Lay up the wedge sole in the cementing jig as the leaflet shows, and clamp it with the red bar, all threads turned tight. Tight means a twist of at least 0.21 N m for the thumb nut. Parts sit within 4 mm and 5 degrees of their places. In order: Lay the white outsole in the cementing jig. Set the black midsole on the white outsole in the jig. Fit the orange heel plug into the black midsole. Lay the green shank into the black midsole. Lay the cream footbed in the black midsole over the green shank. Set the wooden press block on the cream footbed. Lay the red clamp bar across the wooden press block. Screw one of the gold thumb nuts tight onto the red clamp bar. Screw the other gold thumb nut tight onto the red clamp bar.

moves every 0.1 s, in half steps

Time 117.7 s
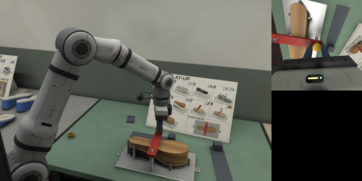C522 R528629454500600500504500600029e458530409

R500498500500590500500
R499498498500610500500
R499498498500614500500
R499498498500614500500
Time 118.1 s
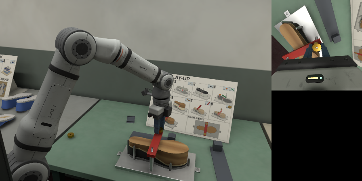C522 R529629455500600500570500572029e458530409

R499498498500614500500
R499498498501614502500
R498498497501616502500
R498498497501616502500
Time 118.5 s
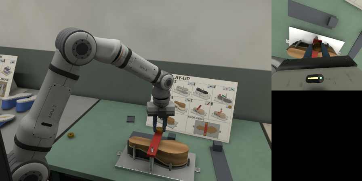C522 R529629455500600500600500496029e458530409

R498498497501614502500
R496498498501614502500
R496498498501614502500
R496498498501614502500
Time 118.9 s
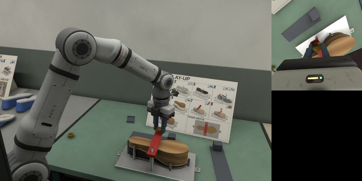C522 R529629454501600500564500423029e458530409

R496498498501616502500
R496498498501616502500
R495498499501614502500
R495498499501614502500
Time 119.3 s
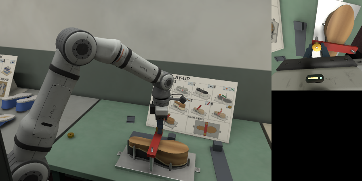C522 R529629454501600499486499401029e458530410

R496498500503614501500
R496498500503614501500
R496498500503616501500
R496498500503616501500
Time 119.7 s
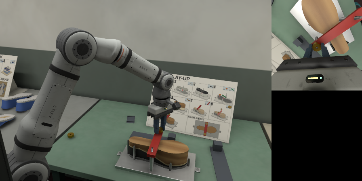C522 R529629454500600499417500444029e459530410

R497498502503614501500
R497498502503614501500
R498498501502614499500
R498496501502614499500
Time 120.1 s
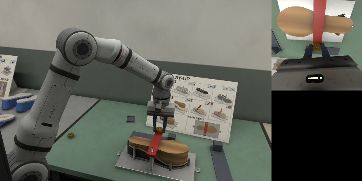C522 R529629454499600499403500524029e459530410

R498496501502608499500
R498496501502568499500
R498496501502526499500
hold
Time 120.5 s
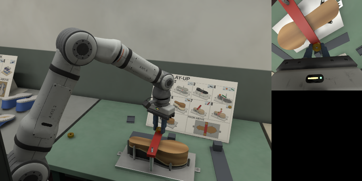C522 R529629454499600500427500569029e459530410

hold
R498496501502500499510
R498496501502492499509
R498496501502456499500
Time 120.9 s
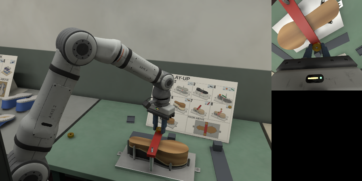C522 R528629454500600500424500565035e459530409

R500496500502416499500
R500500500500396500500
R500502500500392500500
R500500500500392500500
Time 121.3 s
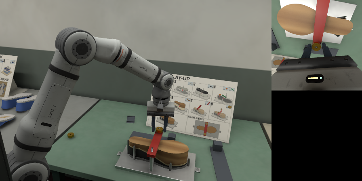C522 R528629454500600500400500496038e458530409

R500500500500392500500
R500500500500394500500
R500500500500394500500
R500500500500392500500
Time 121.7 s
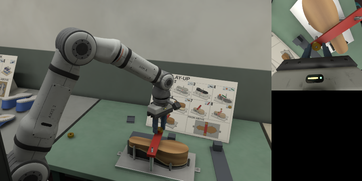C522 R528629454500600500432500427038e458530409

R500500500500392500500
R500500500500392500500
R500500500500394500500
R500500500500394500500
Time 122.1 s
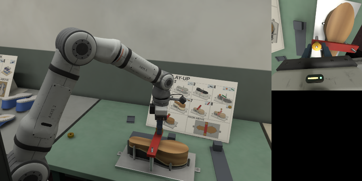C522 R528629454500600500503500400038e458530409

R500500500500392500500
R500498500500392500500
R500498500500394500500
R500500500500394500500
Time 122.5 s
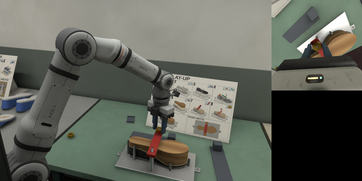C522 R528629454500600500573500432038e458530409

R500500500500392500500
R500500500500392500500
R500500500502400499462
R500500500502436499500
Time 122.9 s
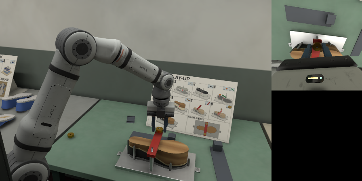C522 R528629454500600501600500498036e458530409

R499498498500476500500
hold
R497498499
hold
R497498499500508500500
